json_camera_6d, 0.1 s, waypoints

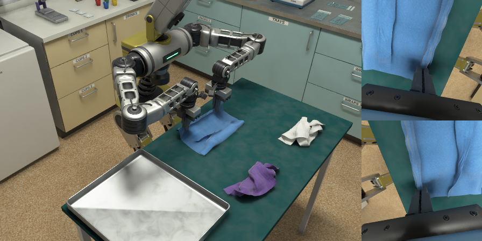R 20 26 1522, -5 76 64, 75 45 -48, 2. L 160 -57 1636, -5 77 64, -76 -44 48, 2. Base. Camera 1003, 1 -79 -62
{"right": {"position": [0.020, 0.026, 1.522], "rotation": [0.655, -0.462, 0.599, 0.754, 0.450, -0.478], "gripper": 0.002}, "left": {"position": [0.160, -0.057, 1.636], "rotation": [-0.649, 0.464, -0.603, -0.759, -0.445, 0.476], "gripper": 0.002}, "base": [0.000, 0.000, 0.000]}

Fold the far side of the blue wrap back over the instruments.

{"right": {"position": [0.031, 0.011, 1.498], "rotation": [0.656, -0.459, 0.599, 0.750, 0.488, -0.447], "gripper": 0.003}, "left": {"position": [0.170, -0.070, 1.616], "rotation": [-0.649, 0.465, -0.602, -0.759, -0.445, 0.476], "gripper": 0.003}, "base": [0.000, 0.000, 0.001]}
